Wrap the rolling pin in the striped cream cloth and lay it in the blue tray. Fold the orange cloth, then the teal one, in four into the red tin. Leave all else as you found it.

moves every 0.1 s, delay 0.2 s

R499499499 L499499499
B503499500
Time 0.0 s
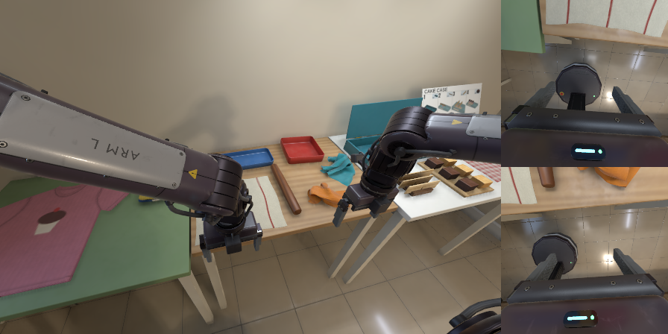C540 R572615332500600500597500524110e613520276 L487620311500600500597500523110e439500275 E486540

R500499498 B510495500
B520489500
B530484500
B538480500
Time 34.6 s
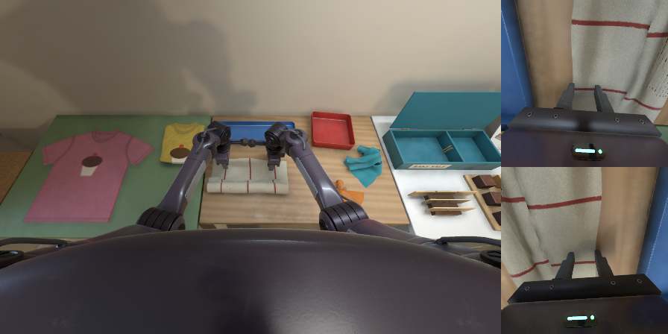C561 R520687356500600501500499600038e552613276 L470687358500600500499500400038e446615273 E500562

R501503498500500500490
R501503498499500500490 L499503499500500500490
R501503498499500500490 L499503498500500500490
R501503498500500499490 L499503498500500501490
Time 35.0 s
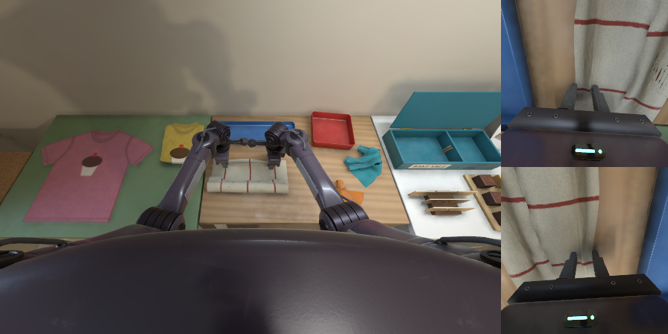C561 R520687356500600501501499600029e552613276 L470687358501600500499500400028e446615273 E500562

R501503497500500499490 L499503498499499501491
R501503497500500500490 L499503498499499500492
R501503498500500500495 L499503498500500500495
hold
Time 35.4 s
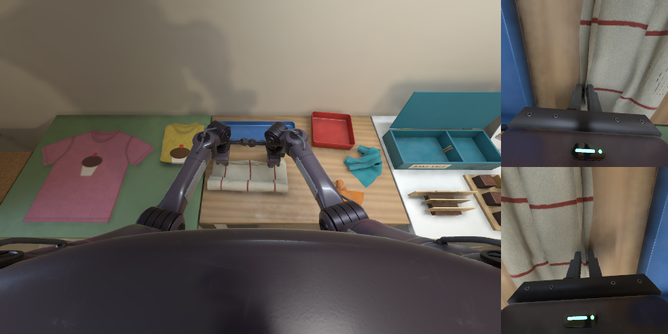C561 R520687356500600501501499600009e552613276 L470687358500600500500500400005e446615273 E500562

hold
hold
hold
hold
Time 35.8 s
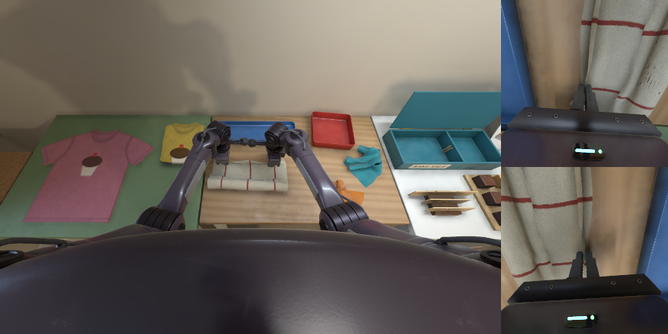C561 R520687356500600501501499600006e552613276 L470687358500600501499501400002e446615273 E500562

R501502498 L499501498
R500497497 L499496498
R500491497 L500490498
R499486499 L500485499
R500486499 L500486498
R500491498 L500492498
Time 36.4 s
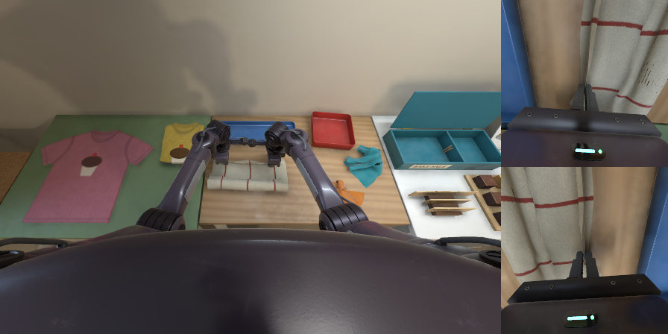C561 R520685355500600500501500600006e551614273 L470685357500600500499500400002e446615271 E500562

hold
hold
hold
hold
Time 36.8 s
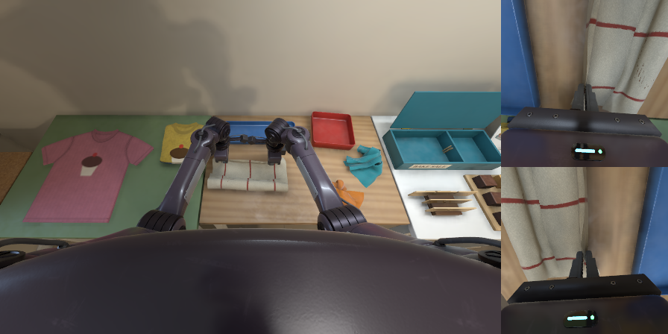C561 R520682355500600501501499600006e551614274 L470682357500600500499500400002e446615271 E500562

R500490489504500500500 L499490490504500500500
R499481479507500500500 L499480479507500500500
R499476472509499500500 L498476472509500499500
R499475470509500499500 L499475470509500499500
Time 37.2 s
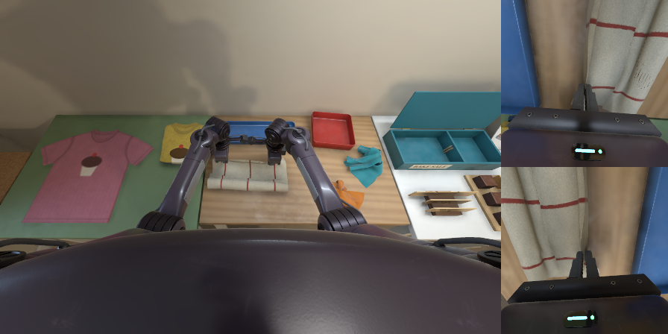C562 R520679352500600504501496600006e552617265 L470679354500600504499504400002e444618262 E500562

R499479469509500499500 L498479468509500500500
R499485468509500499500 L498485467509500500500
R499495467509500499500 L498495466510500500500
R498503467510500500500 L499503466511500499500
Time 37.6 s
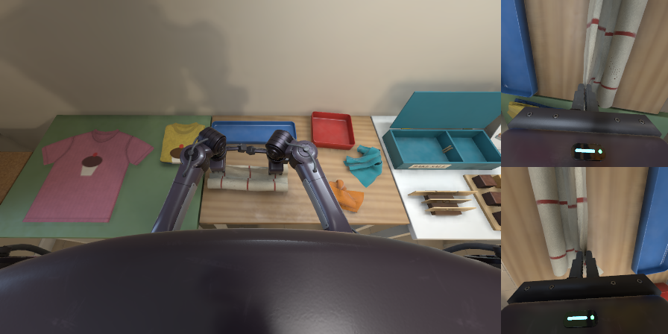C561 R519669340501598519500481598006e560621250 L469669342501598518499518402002e437622245 E500562

R498511471511500500500 L499512471511500499500e450488475
R498517477512499500500e565473520 L500518478511500499500
R499521486512499500500e551471530 L500521486512500499500
R500521493511500500500e531474533 L500520493512500499500
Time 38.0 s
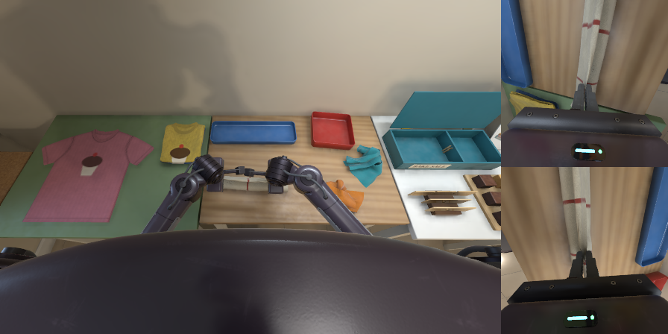C561 R518672327502594535500465594006e587613251 L469672329502594534500534406002e415617235 E500562

R502514497508500500500e515484523 L498513497507500500500
Re505494508 L498505498503500500500
hold
hold
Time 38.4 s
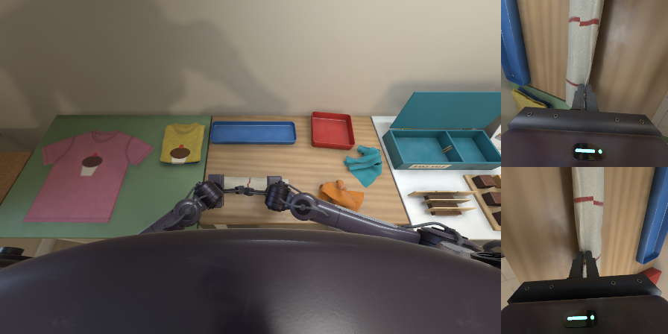C561 R519679324502588547500453588006e597606260 L469679325502588547500547412002e404611238 E500562

hold
hold
R500500499500500500514 L500499500500500500518
hold
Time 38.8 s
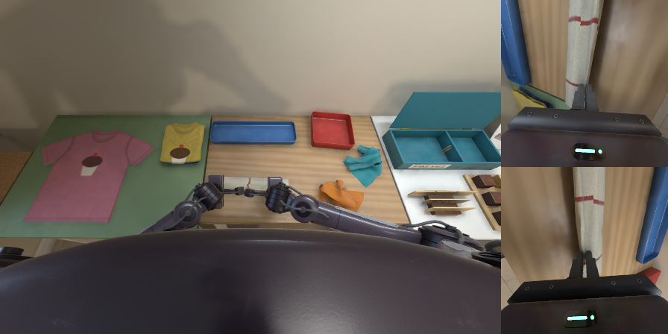C561 R519679324502588547500453588006e596606260 L469679326502588547500547412002e404612238 E500562

hold
hold
hold
L500500499
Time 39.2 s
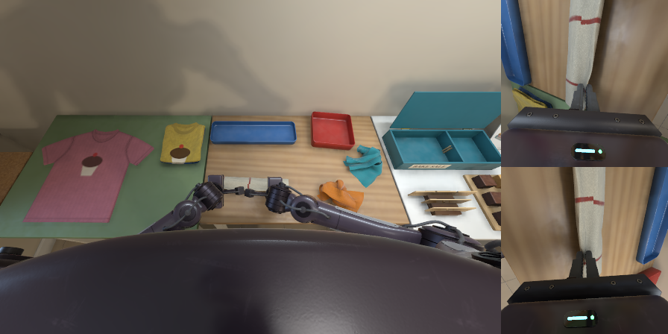C561 R519679324502588547500453588009e596606260 L469679326503588547500547412019e404612238 E500562

hold
hold
R499498498 L500497498
R499488494 L500488494499500500500
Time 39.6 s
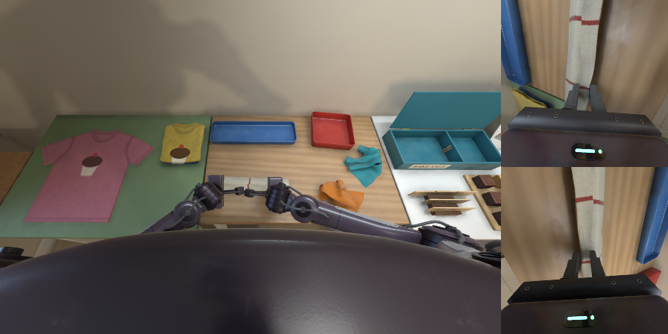C561 R519679324502588547500453588020e596606260 L469679325502588547500547412020e404612238 E500562

R498479491498500500500 L501479490498500500500
R497480496494501500500 L503480496495501501500
R497485504491501501500 L504486504491501501500
R500489511488501501500 L505490511488501501500
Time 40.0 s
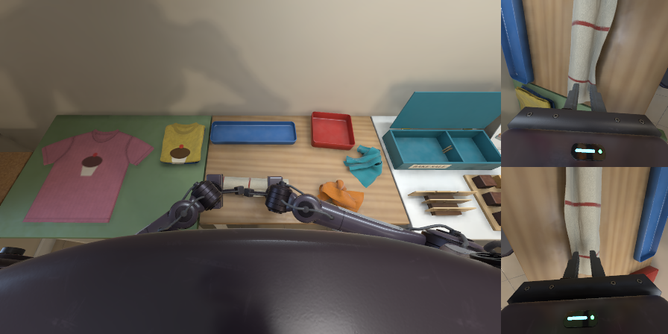C561 R518672322502590544500456590020e595608255 L469673324502590544499544410020e404612236 E500562

R502493515486502501500 L505493514486501502500
R502495517485503501500 L505494516485502502500
R501495516486502501500 L505494515485502502500
R499495512490501501500 L505495511489501501500
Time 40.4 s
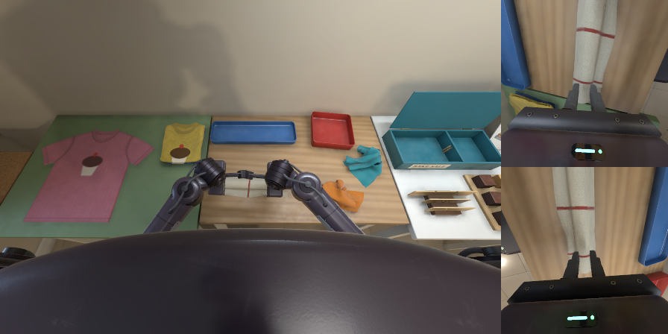C561 R518669328501597524503476597020e568621242 L471669330501597524497524403020e429621237 E500562

R499496505495501500500 L503497505
L501498499499500500500
hold
hold
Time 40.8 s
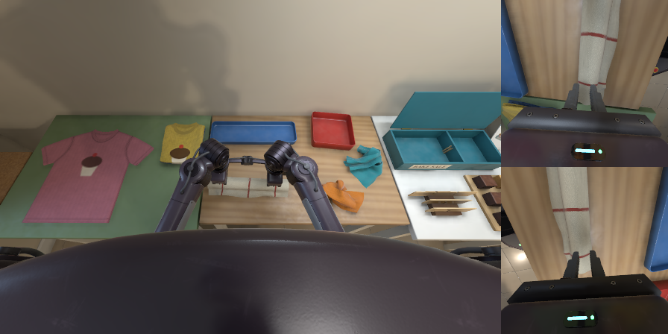C561 R517668330500599514504486599020e556622243 L473668332501599514495514401020e439622241 E500562

L500500500
hold
R500500501 L500500501
L500500500
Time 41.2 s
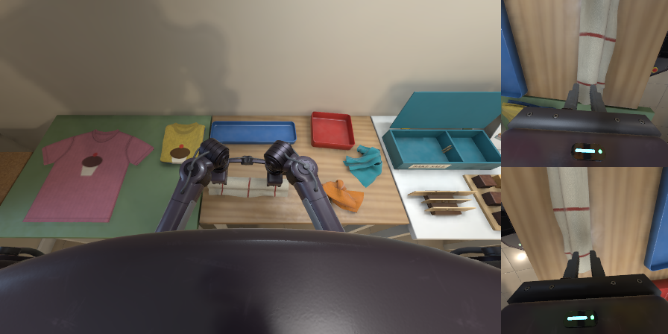C561 R517668331500599514504486599020e556622244 L473668333501599514495514401020e439622242 E500562

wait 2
R500499499500500500540 L500499499500500500540
R500499499500500500540 L500500499500500500540
R500500499500500500540 L500500499500500500540
R500500499500500500540 L500499499500500500540
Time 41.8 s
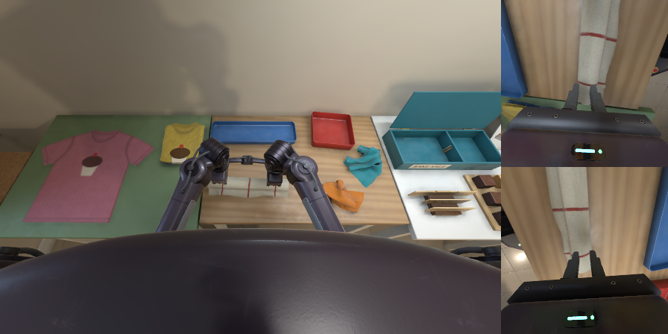C561 R517668331500599514504486599020e556622244 L473668333501599514496514401020e439622242 E500562

R500499499500500500540 L500499499500500500540
R500499499500500500540 L500499499500500500530
R500499499500500500526
hold
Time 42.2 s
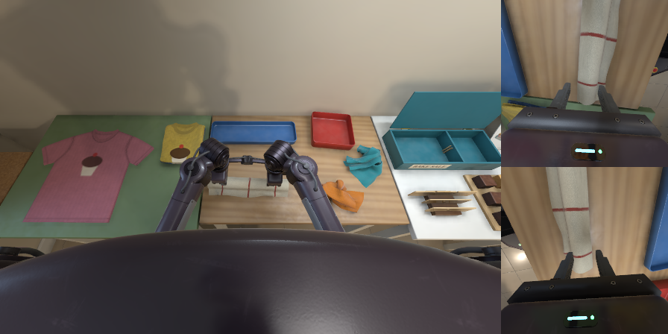C561 R517668331500599514504486599057e556622244 L473668333501599514495514401060e439622242 E500562

hold
hold
hold
hold
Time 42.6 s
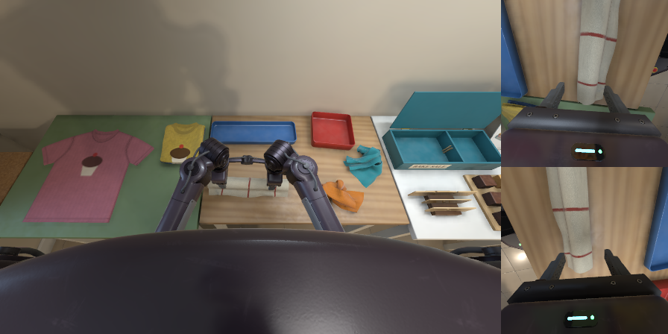C561 R517668331500599514504486599075e556622244 L473668333501599514496514401075e439622242 E500562

R501505499498500500500 L500505499498500500500
R502515499492500500500 L501515498492500501500
R502522498489500500500 L502522498489500500500
R501525498492500500500 L502525499492500500500
R501525498496500500500 L501525498496500500500
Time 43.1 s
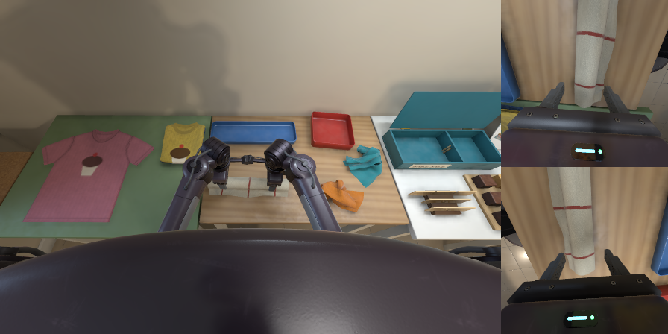C561 R518674331500600504505496600075e551622247 L473674333500600504495504400075e444622246 E500562

R501522498 L500522498
R501517498 L500516498
R500508499 L500508499
hold
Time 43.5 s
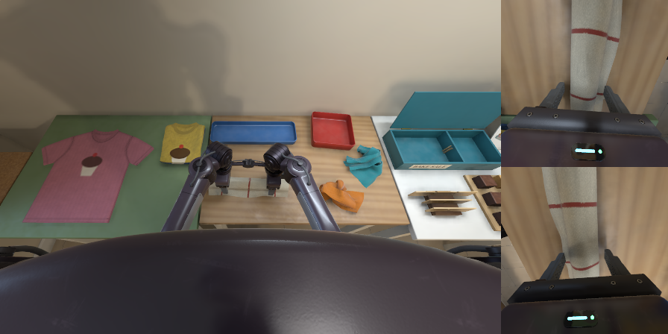C561 R518684330500600500504500600075e553621249 L473684332500600500495500400075e443622247 E500562

hold
hold
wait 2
R500499498 L501498498
hold
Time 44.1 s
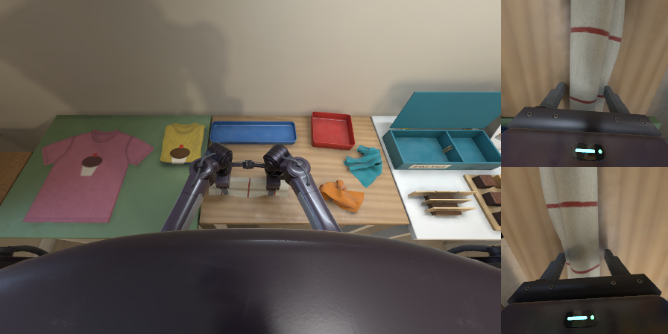C561 R518684331500600500505500600075e553621249 L473684332500600500495500400075e443622248 E500562

R500499498 L500499498
hold
hold
R500499499500500500495 L500499499500500500495
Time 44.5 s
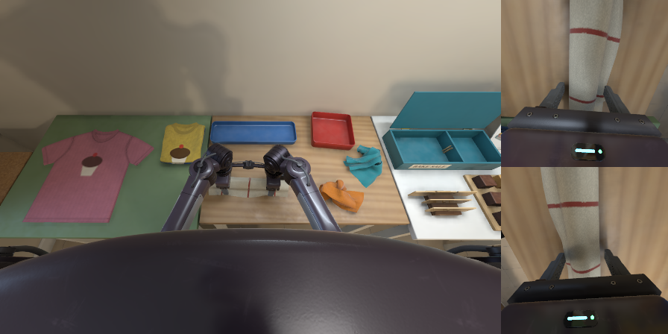C561 R518684330500600500504500600075e553621249 L473684332500600500495500400075e443622247 E500562

hold
R500499499500500500495 L500499499500500500495
hold
R500500499500500500495
L500500499500500500495
R500499500501500500495
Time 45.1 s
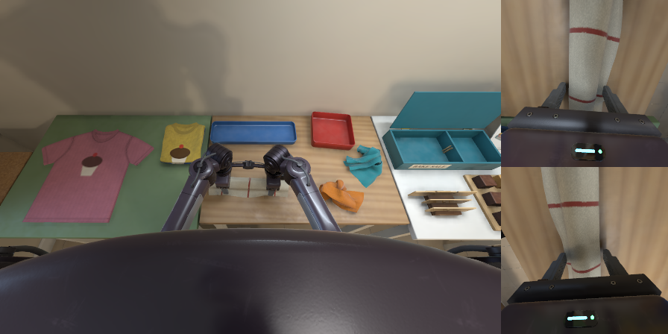C561 R518684330500600500504500600065e553621249 L473684332500600500495500400070e443622247 E500562

L500499500500500500495
R500499499500500500495 L500499500501500500495
L500499499
R500500499500500500495 L500499498500500500495
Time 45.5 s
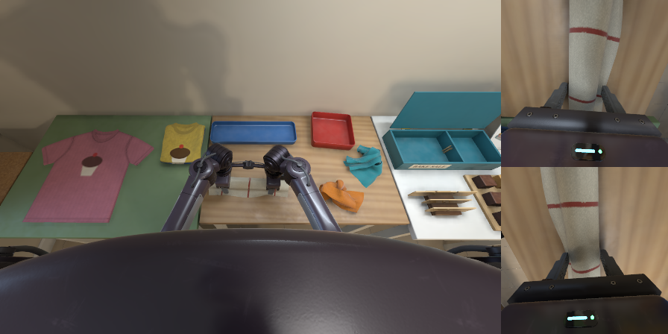C561 R518684330500600501505499600055e553621249 L473684332500600500495500400061e443622247 E500562

hold
R500499499500500500495 L500500499500500500495
hold
R500499499500500500495 L500499500500500500495
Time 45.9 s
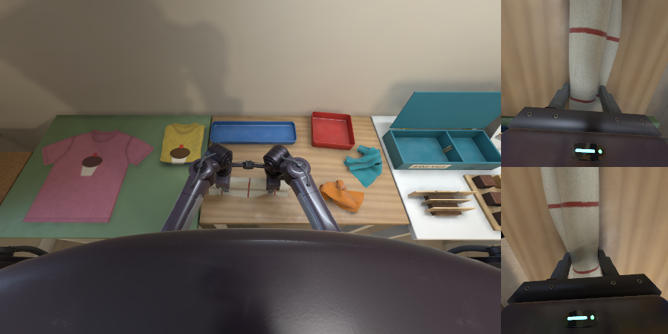C561 R518684330500600500505500600046e553621249 L473684332500600500495500400051e443622247 E500562

hold
R500500499500500500495 L500499499500500500495
hold
L500500499500500500495
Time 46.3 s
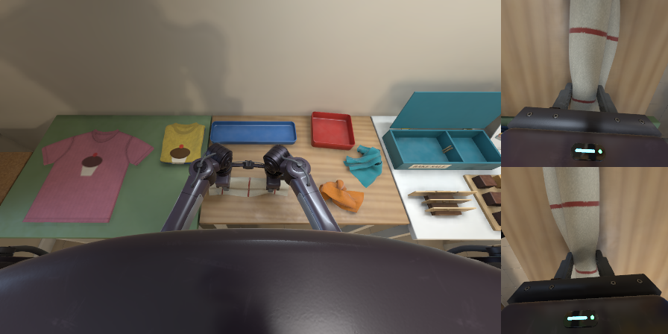C561 R518684330500600500504500600040e553621249 L473684332500600500495500400041e443622247 E500562

hold
R500500500500500500495 L500499499500500500495
hold
R500500499500500500504 L500500499500500500495
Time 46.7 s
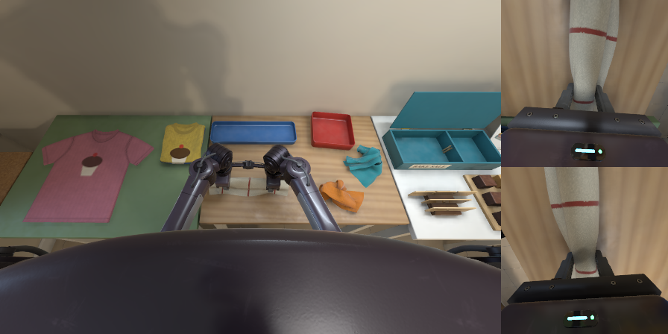C561 R518684330500600500505500600040e553621249 L473684332500600500495500400039e443622247 E500562

hold
hold
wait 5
R501487507507500500500 L501488507507500500500
R501474516514500500500 L501475516514500500500
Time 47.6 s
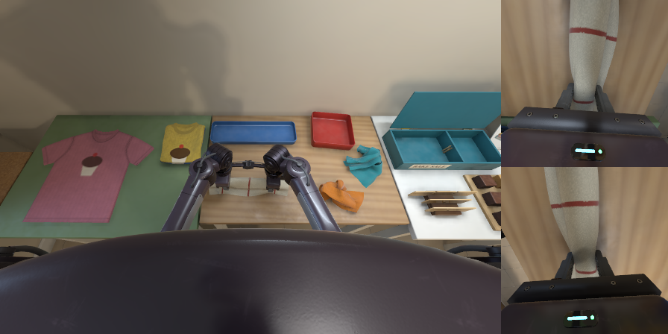C561 R518684330500600500505500600040e553621249 L473684332500600500496500400039e443622247 E500562

R502468523517499500500 L502468523516500500500
R502470530517499500500 L503470529516500500500
R503480541514499500500 L503479540515499500500
R504490549511499500500 L504490548512499499500
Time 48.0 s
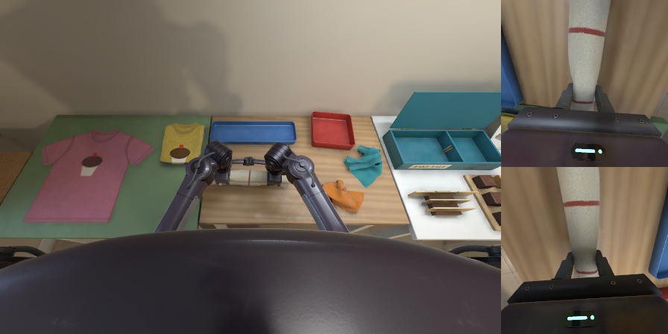C561 R519674339501598520504480598040e563621251 L474674340500598519496519402039e435621249 E500562

R504496553510499500500 L504496552509499499500
R504497552509499500500 L504497551509499499500
R504496551509499500500 L504496549510499499500
R504496549509499500500 L504496547509499499500
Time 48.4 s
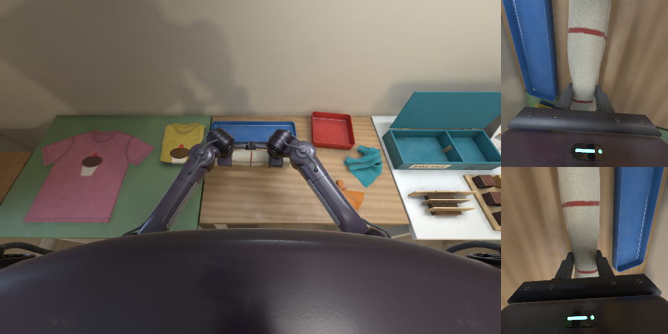C561 R520670360501593536503464593040e567616266 L476670361500594535497535406039e433618263 E500562

R504496549509499500500 L504496548509499499500
R504497550509499500500 L504497549509499499500
R504500550508499500500 L504500548508499500500
R503505545506499500500 L504505544506499500500
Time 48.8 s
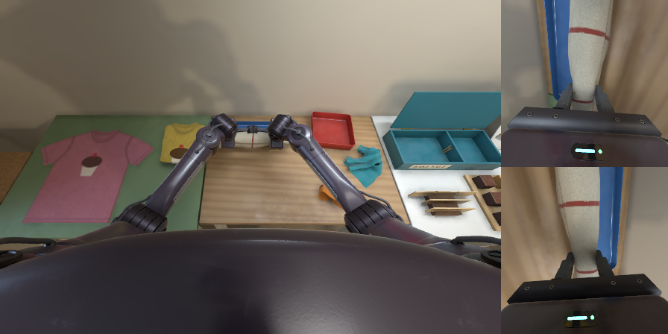C561 R522669383500588548501452588040e566609280 L477669383501588548499548412039e436611279 E500562

R502517527501500500500 L502517526502500500500
R500528508497500500500 L501528507497500500500
R499527495497500500500 L500528495
R500519491 L500520490
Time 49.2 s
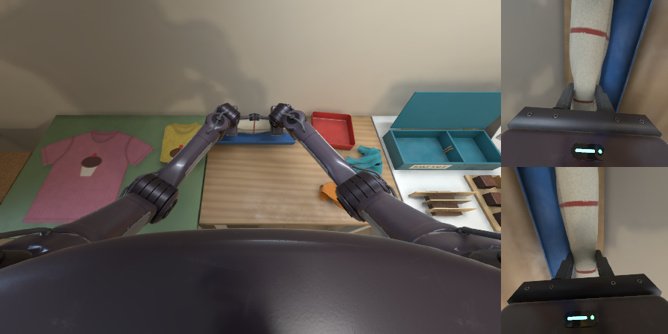C562 R523675399500585552500448585040e558602291 L479675399500585552499552415039e445602290 E500562

R500510492 L500510492
hold
L500500497
hold
